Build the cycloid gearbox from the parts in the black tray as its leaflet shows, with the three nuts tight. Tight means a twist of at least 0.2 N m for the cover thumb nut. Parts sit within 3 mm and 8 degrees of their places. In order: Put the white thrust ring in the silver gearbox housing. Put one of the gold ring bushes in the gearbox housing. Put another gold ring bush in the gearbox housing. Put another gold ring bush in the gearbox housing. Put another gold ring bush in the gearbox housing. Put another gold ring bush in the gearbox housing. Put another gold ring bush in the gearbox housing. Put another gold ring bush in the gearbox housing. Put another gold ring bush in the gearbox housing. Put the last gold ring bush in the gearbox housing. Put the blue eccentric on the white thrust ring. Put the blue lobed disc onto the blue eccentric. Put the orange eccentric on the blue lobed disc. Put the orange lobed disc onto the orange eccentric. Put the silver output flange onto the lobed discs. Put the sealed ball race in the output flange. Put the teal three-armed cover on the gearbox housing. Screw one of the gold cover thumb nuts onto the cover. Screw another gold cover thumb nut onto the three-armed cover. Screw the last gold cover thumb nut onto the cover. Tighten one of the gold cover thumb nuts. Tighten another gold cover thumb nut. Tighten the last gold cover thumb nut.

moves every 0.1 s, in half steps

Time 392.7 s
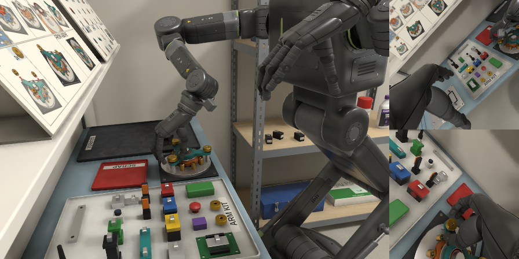C522 R479595436500600500406500467038t515520625i524573625m506573625r490540566l478539559e478517513 L542531369501600500600499496096t515512623i521394624m504394625r487393622l472396602e628507326

hold
R501500501
R501502501
hold
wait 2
Rt500506500i500495500m500495500
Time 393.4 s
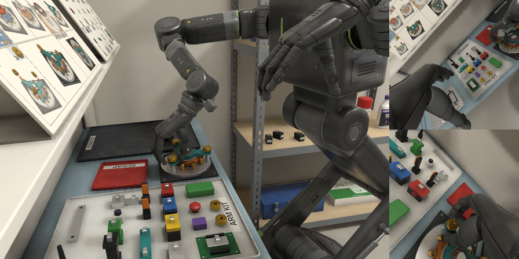C522 R479596436500600500405500468037t515521625i524573625m506573625r490540566l478539559e478517513 L542531369501600500600499496096t515512623i521394624m504394625r487393622l472396602e628508326

hold
Rt500506500i500495500m500495500
Rt500505500i500495500m500495500
R499498501t500500499i500495500m500495500
Ri500494500m500495500
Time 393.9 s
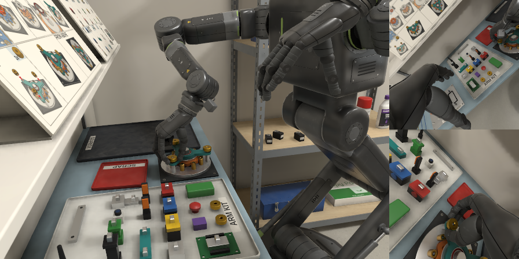C522 R479596436500600500405500468023t515526624i524564626m506565626r490540566l478539559e478517513 L542531369501600500600499496096t515512623i521394624m504394625r487393622l472396602e628508326

Ri500494500m500499500
Ri500494500
Rt500508499i499496499m500495498
Rt502522494i497490496m500488495r500500497l501500498
Rt502522493i497489495
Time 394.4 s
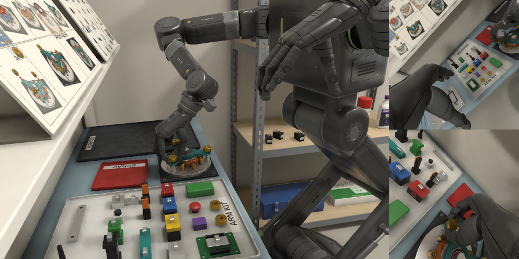C522 R479596436500600500405500468019t515527624i524560626m506562625r490540565l479539559e478517513 L542531369501600500600499496096t515512623i521394624m504394625r487393622l472396602e628508326

Rt502524492i498487495m500488495r500500497l501500497
Rt502527490i498485494m499486494r500500497
R501498501500502500500t503529489i497484494m499485493l500500498
R501498501500514500500r500500497l500500498e498498484
R501498501500528500500l500500498
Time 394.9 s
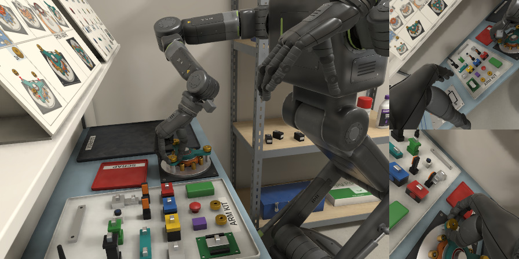C522 R479596436500600500404500473017t514528624i524560625m506562625r490540560l479540555e478517512 L542531369501600500600499496096t515512623i521394624m504394625r487393622l472396602e628508326

R501498501500536500500r500500497l500501498
R501498501500538500500t505533486i497483493m499483492l500501498
R500498503500538500500t508537483i497481491m499480490r499501498l500501498
R500498503500538500500t510540480i496480490m499478488l500501498e502512469
R500498503500538500500t511540480i495481491r500501499
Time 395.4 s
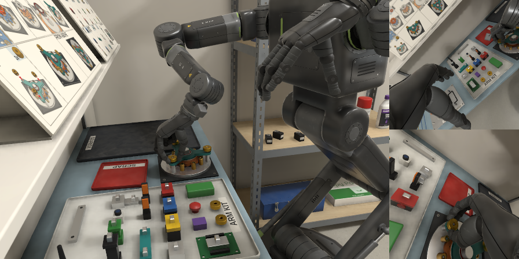C522 R479596436500600500400500503016t509529623i525558625m507563625r490541557l478541552e479521505 L542531369501600500600499496096t515512623i521394624m504394625r487393622l472396602e627508326

R501498501500534500500t513540480r500501499l500501499
R501498501500522500500t515540480m495477488
R501498501500510500500t516540480m494476487r500502499
hold
Rt516540480i495483492
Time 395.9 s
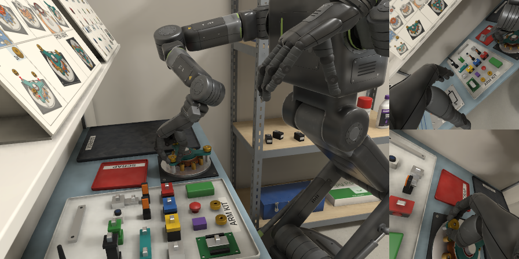C522 R479596435499600500402499519015t514530623i525556624m507564625r490543556l478542551e479523501 L542531369501600500600499496096t515512623i521394624m504394625r487393622l472396602e627508326

hold
R501498504500506497500
R503498508501518499500t498532483i497484492m498478489
R513498507500526497500t495520489i497482492m498478490
R513498507501530499500t495520488i498481492
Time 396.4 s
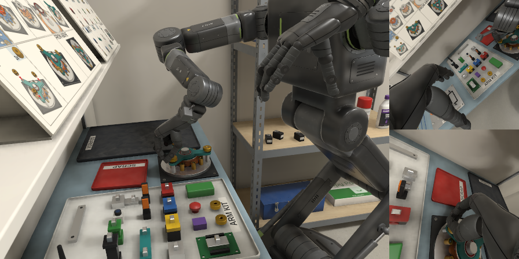C522 R478596435500600500405500532000t526550617i524554624m507559625r490543556l478542551e479524499 L542531369501600500600499496096t515512623i521394624m504394625r487393622l472396602e628508326

R513498507501522499500t495521488m496477489e504506482
R514500505501512499500t495522487i495478490m498475487
hold
Rt496522486i497476489m498475486
Rt495523486i494475488m498475486
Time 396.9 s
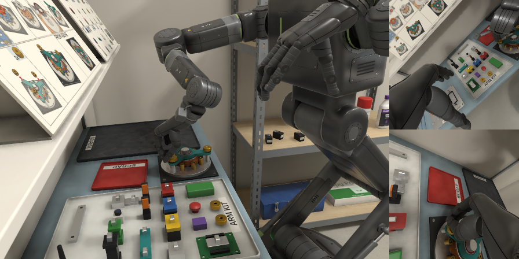C522 R477596436499600500408499540000t527551618i524556626m506558626r490543556l478542551e480525497 L542531369501600500600499496096t515512623i521394624m504394625r487393622l472396602e628507326

R517500503t496522487i495477489m498476487
R516488501t493511494i497485493m499485491r500499502l500499501
R516474501t491488504i500503499m500502497r500499503l501499503
R514468500t489471506i501512499m501514499r500498508l501498507
R510474498t489471506i501514500m501516500r500499505l500499504
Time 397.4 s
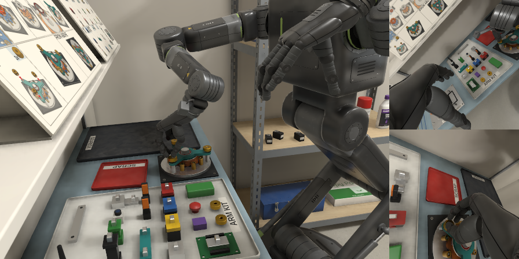C522 R480591436500600500408500539017t519533623i524563625m506566625r490541562l479540556e480523498 L542531369501600500600499496096t515512623i521394624m504394625r487393622l472396602e628507326

Rt494481503i500513501
Rm500504501r500500502l500500502
Ri499503500
hold
Rr500500502
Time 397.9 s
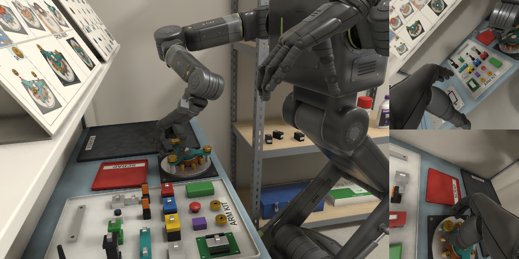C522 R479591436500600500408500539037t515521624i524573626m506573626r490541565l478540558e480523498 L542531369501600500600499496096t515512623i521394624m504394625r487393622l472396602e628507326

R502488507t500496500i500504500m500504500l500499501
R502472516t500494500i500506500m500506500r500499501e495474511
R501458537e491448527
R500454561i500503500l501500500e491444552
R501454579e494456578
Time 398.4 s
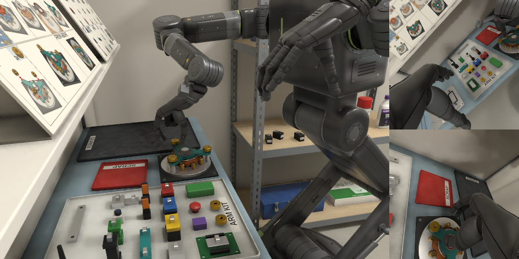C522 R480583444500600500408500539049t515515624i524579626m506579626r490540566l479539559e478515503 L542531369501600500600499496096t515512623i521394624m504394625r487393622l472396602e627508326

R503454589e500464589
R504456588e506458586
R503456586500500500500e513446582
R504462573e515456573
R502472555e515472556
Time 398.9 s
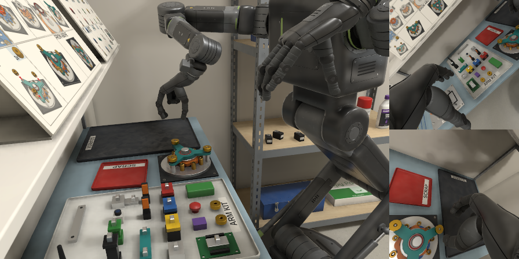C522 R481572464500600500408500539049t515515624i524579626m506579626r490540566l479539559e480504525 L542531369501600500600499496096t515512623i521394624m504394625r487393622l472396602e628507326

R501482534
R499492516
hold
hold
hold
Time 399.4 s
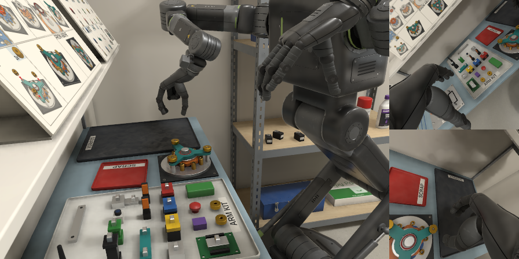C522 R480571467500600500408500539049t515515624i524579626m506579626r490540566l479539559e481502530 L542531369501600500600499496096t515512623i521394624m504394625r487393622l472396602e628507326

hold
hold
hold
hold
hold
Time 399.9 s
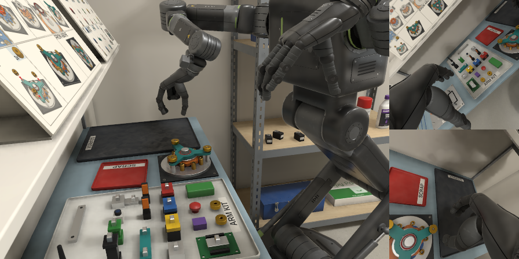C522 R480571467500600500408500539049t515515624i524579626m506579626r490540566l479539559e481502530 L542531369501600500600499496096t515512623i521394624m504394625r487393622l472396602e628507326

hold
hold
hold
hold
hold
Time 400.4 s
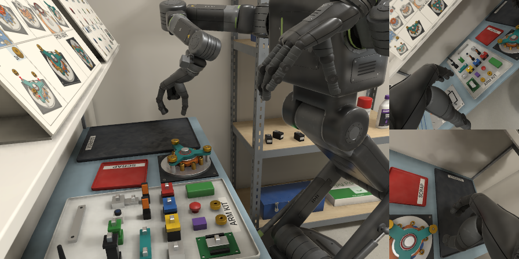C522 R480571467500600500408500539049t515515624i524579626m506579626r490540566l479539559e481502530 L542531369501600500600499496096t515512623i521394624m504394625r487393622l472396602e628507326

done
